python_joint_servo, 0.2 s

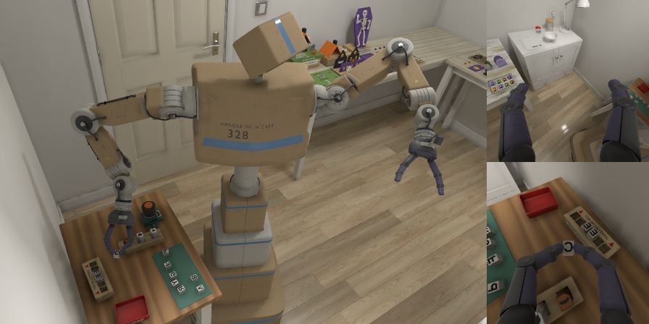R joints -28 80 -46 114 36 -32 165, 282 -495 91, 69 -15 -71, -21 -98 0, 12, tips 0 -14 146, 0 15 146. L joints 40 127 -55 124 -3 18 -155, 378 467 455, 81 -32 -50, -23 -95 23, 126, tips 0 75 146, 0 -74 147. Torso joints 625. Base. Camera 1097 -245 1229, -73 15 -66, 14 99 7
right.servo_j([-0.492, 1.396, -0.800, 1.993, 0.623, -0.556, 2.875])
right.gripper.move(0.012)
right.move_thumb(0.000, -0.014, 0.146)
right.move_index(0.000, 0.015, 0.146)
left.servo_j([0.691, 2.209, -0.956, 2.172, -0.058, 0.311, -2.700])
left.gripper.move(0.126)
left.move_thumb(0.000, 0.075, 0.146)
left.move_index(0.000, -0.074, 0.147)
torso.move(0.625)
base.move(0.000, 0.000, 0.000)

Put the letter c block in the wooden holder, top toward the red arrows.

right.servo_j([-0.454, 1.321, -0.755, 2.002, 0.614, -0.788, 2.970])
right.gripper.move(0.000)
right.move_thumb(0.000, 0.000, 0.140)
right.move_index(0.000, -0.007, 0.137)
left.servo_j([0.691, 2.209, -0.955, 2.171, -0.058, 0.312, -2.699])
